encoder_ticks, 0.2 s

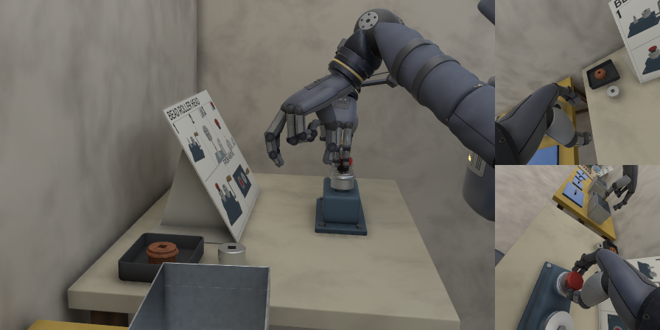R joints 133 36 -119 120 125 -37 -9, 400 -21 948, 0 0 -100, 22 98 0, 34, tips 15 22 124, 24 71 125, 6 71 125, -10 43 56, -22 42 51. L joints 100 69 -67 118 75 -99 57, 482 328 1022, 0 0 -100, -97 -24 0, 64, tips 15 -7 124, 23 -86 126, 6 -87 126, -10 -41 66, -21 -39 60. Torso joints 539. Camera 465 1237 1215, 11 -97 -22, -99 -12 2
3558,2457,699,3419,3474,1625,1940,34,15,22,124,24,71,125,6,71,125,-10,43,56,-22,42,51,3188,2837,1289,3386,2907,919,2694,64,15,-7,124,23,-86,126,6,-87,126,-10,-41,66,-21,-39,60,539

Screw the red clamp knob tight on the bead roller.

3748,2347,532,3490,3367,1783,2318,19,18,54,113,22,54,120,5,54,119,-10,43,56,-21,41,51,3187,2838,1290,3386,2907,921,2693,64,15,-7,124,24,-86,126,6,-87,126,-10,-41,66,-21,-39,59,539
